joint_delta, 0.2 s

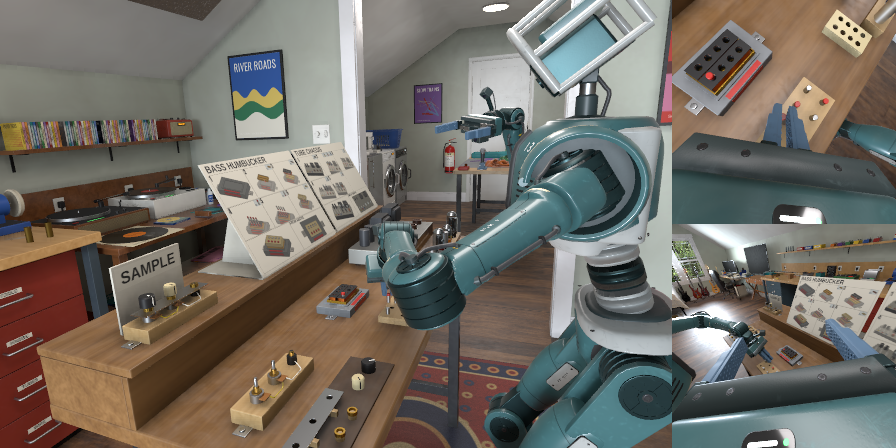R joints 14 50 45 144 -72 74 -3, 314 -231 414, 64 75 -13, 76 -63 13, 110. L joints 59 48 -78 120 -117 53 7, 418 55 61, 26 -55 -79, -90 -43 0, 8. Torso joints 387. Base. Camera 127 990 458, 40 -89 -23, -92 -40 -5

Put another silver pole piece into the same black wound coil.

L544466522424579521441492 B500500500
